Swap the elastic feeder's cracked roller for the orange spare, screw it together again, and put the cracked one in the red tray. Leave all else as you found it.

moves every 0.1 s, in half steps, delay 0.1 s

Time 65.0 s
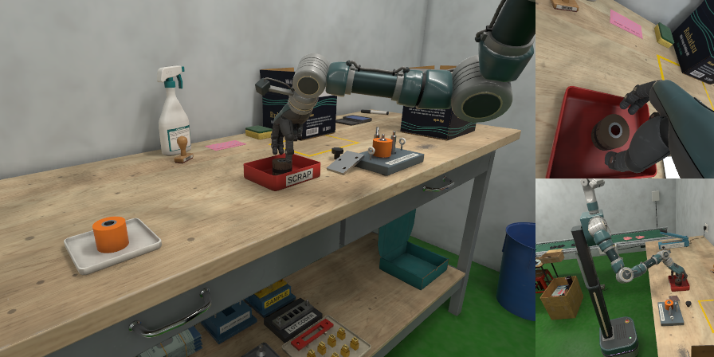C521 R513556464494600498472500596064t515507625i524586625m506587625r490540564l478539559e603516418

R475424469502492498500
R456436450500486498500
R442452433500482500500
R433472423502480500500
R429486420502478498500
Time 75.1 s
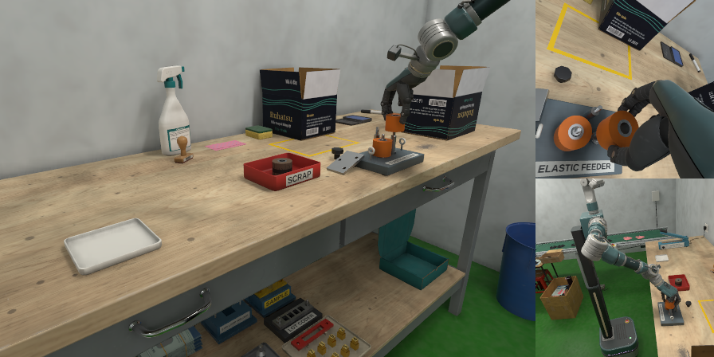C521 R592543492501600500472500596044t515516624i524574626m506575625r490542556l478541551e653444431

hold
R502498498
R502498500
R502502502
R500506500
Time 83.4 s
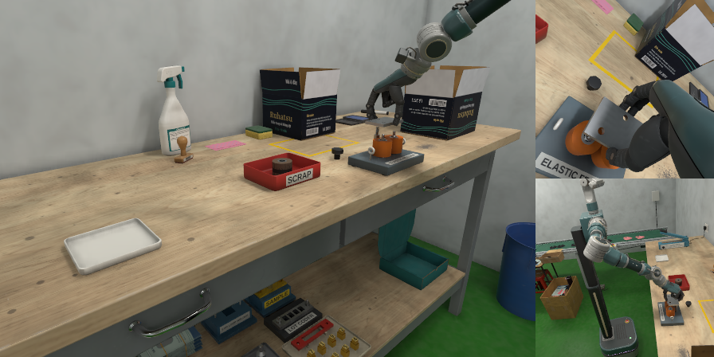C521 R585546492501600501437500578054t515512624i523581625m506581625r490542556l478542551e651447433

R499504496
hold
hold
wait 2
R499500494
R498500492
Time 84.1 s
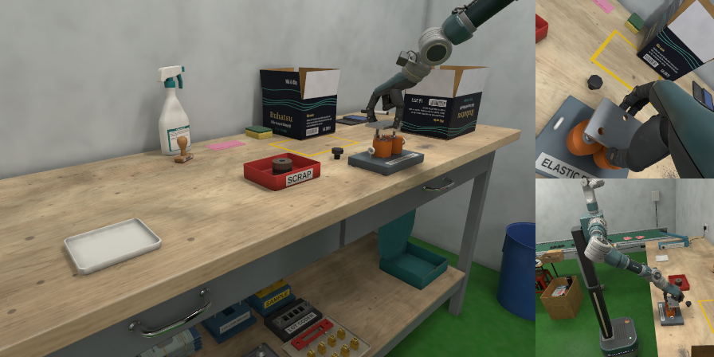C521 R584547492500600500437500578054t515512624i523581625m506581625r490542556l478542551e651448433

Rt500521496i500490499r500501500
hold
hold
hold
R499500496500498500500
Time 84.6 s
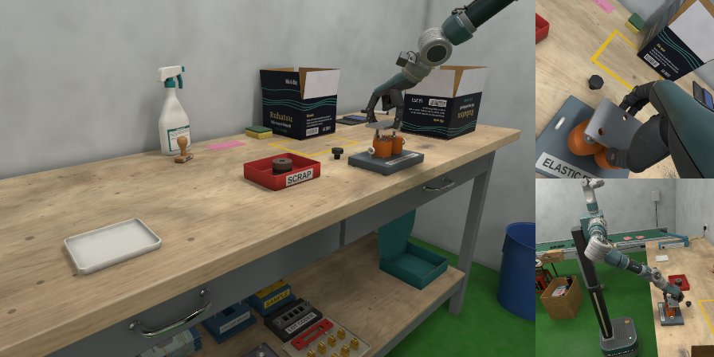C521 R584547491500600500437500578054t515512624i524581625m506581625r490543556l478542551e651448433

R499502496
R499506496500498500500
R499508494
R501510494
R501508496
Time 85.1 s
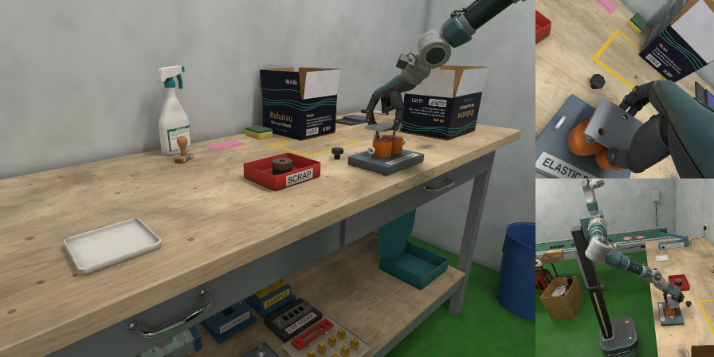C521 R584549492500600500436500577054t515512624i524581625m506581625r490543556l478542551e650449434

R501508496
R499508494
R499510494
R501508494
R501508494
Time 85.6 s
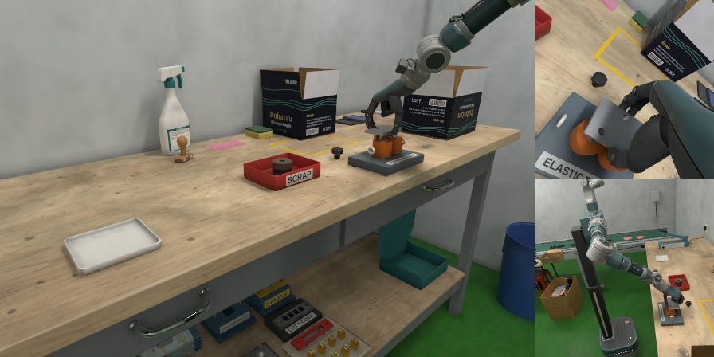C521 R584552492500600500436500577054t515512624i524581625m506581625r490543556l478542551e649450434

R501508496
R499510496
R499506494
R499502494
hold
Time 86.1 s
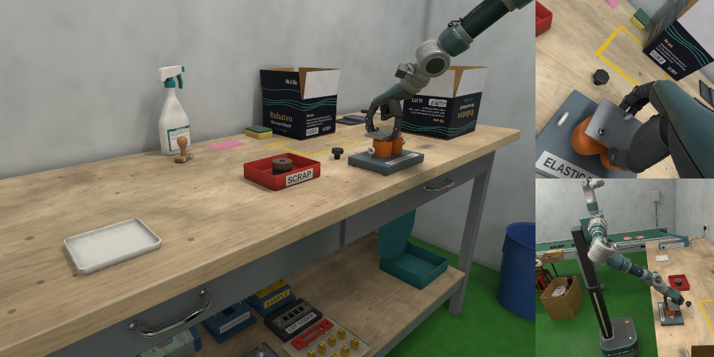C521 R584554492500600500436500577054t515512624i524581625m506581625r490543556l478542551e649451435

hold
Rt501511499i500495500m500494499
Rt500501500i500500501m500499500
R501498494502502500500t500499500i500501500m500501500
R501496494t500499500i500502500m500502500
R501482496500500500500t500499500i500502499m500502500
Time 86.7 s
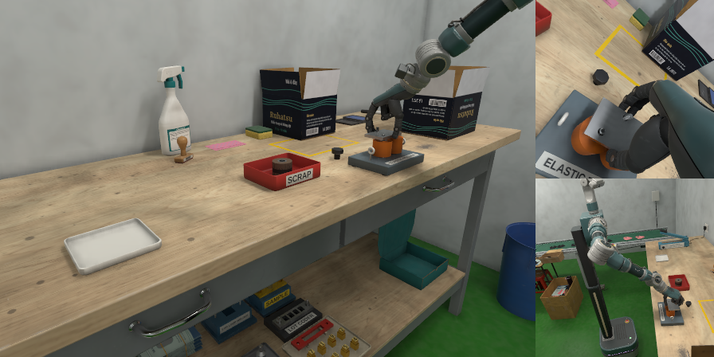C521 R584554492500600500436500577058t515510624i524583626m506583626r490543556l478542551e649451435

R497462497500498500500t500505500i499499499m500498499r500497510l501497508
R487442499t501513500i499494500m500494499r500498508l501497507
R470434505500498500500t501520498i499491500m500490498r500500503l501499503
R442452517t500501500i500499500m500499500r500500503l500500503
R414478530500498500500i501500500m500500501r500500502l500500502
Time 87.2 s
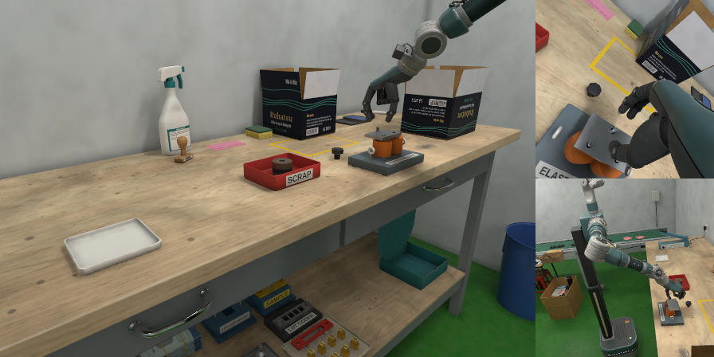C521 R578541494500600500435500576037t516524623i523576625m506576624r490541563l479540557e650449434

R397500535
R401512535500498500500i500499500r500500501e435560537
R425538523t500499500
R452558513502498500500
R480578502502498500500
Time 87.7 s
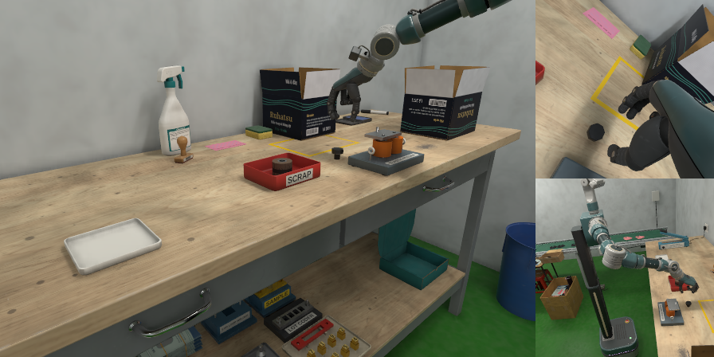C521 R556548502500600499434501575046t515516624i524577625m506577625r490540566l478539559e634464442

R498580498
R503564495
R501542496
R499520496
hold
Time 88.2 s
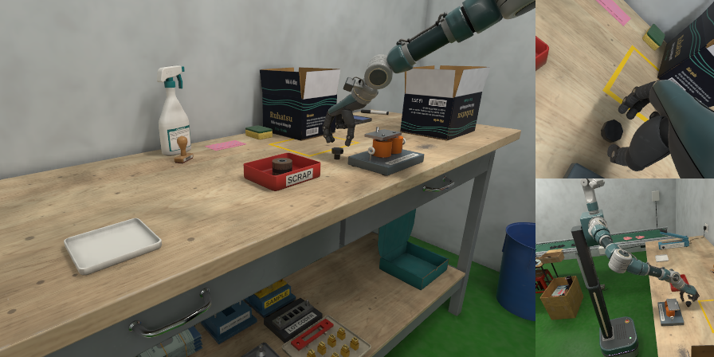C521 R556563502500600500434500575046t515516624i523577625m506577625r490540566l478539559e629471443

hold
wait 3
R502496498
hold
hold
hold
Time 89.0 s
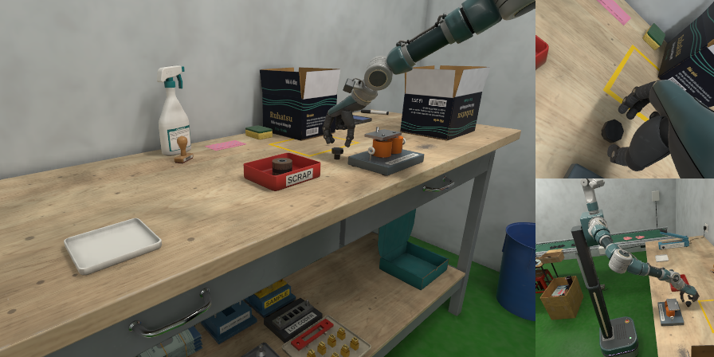C521 R556562503500600500434500575046t515516624i523577625m506577625r490540566l478539559e629471443

R499510496
R497524497500502500500t500503500i500498500m500497500
R497530497t500508500i500492500m500492500
R499524496t500512500i500489500m500488500
R501514496t500501500i500498500m500499500
Rt500504499i500499500m500498499r500500499
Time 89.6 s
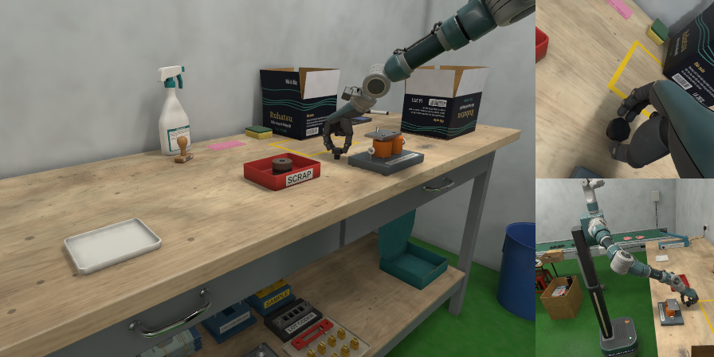C521 R556568503500600500434500575030t515524624i524569625m506569626r490540566l478539559e627475443

Rt501511497i500497499m500496498r500500497l501500497
Rt502518496i499492498m500491497
Rt501515496r500500497
Rt501514497i499492499r500500497l501500498
Rt501514497l501500498
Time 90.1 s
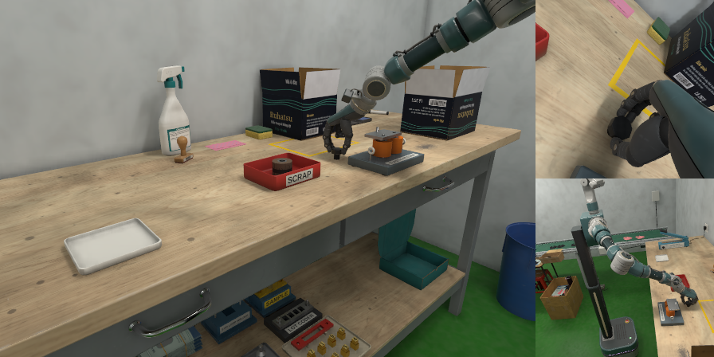C521 R556569503500600500434500575028t515526624i524569625m506569625r490540562l479539556e626475443

Rm500492498r500500497l500500498
R501494496l500500498
R501480496t501515496i499493498r500501497l500500498
R499460496
R499434496r500501498l500501498
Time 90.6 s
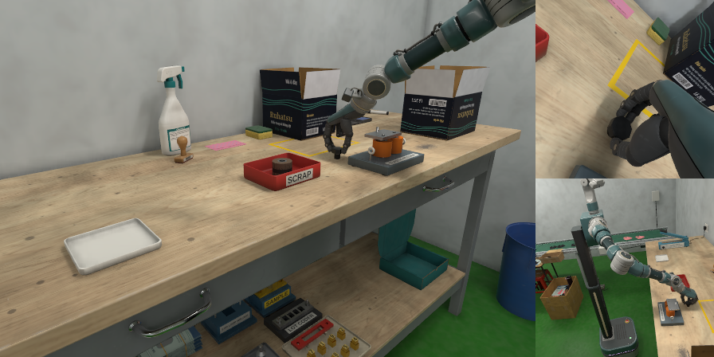C521 R556566503500600500434500575028t515526624i524569625m506569625r490541558l479540553e628473443

R501416496500498500500
R507414494500488500500
R510422492500476500500r500501499l500501499
R515440493500468500500
R517456492500464500500
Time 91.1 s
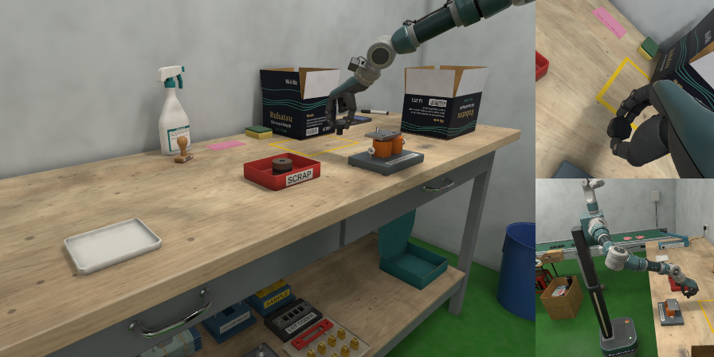C521 R557546502500600500426500567028t515526624i524569625m506569625r490542557l478541551e636462442

R517470492500462500500r499501499l500501500
R515476493500462500500
R517482492500462500500
R517484492500462500500
R516488490500462500500
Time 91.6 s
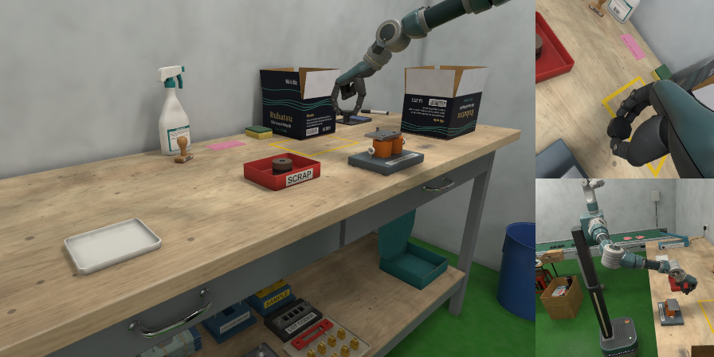C521 R562540501500600500408500538028t515526624i524569625m506569625r490543556l478542551e639460441

R514490491500460502500
R514492491500460502500
R517494492500462500500e485506507
R517494492500462500500
R517494492500462500500
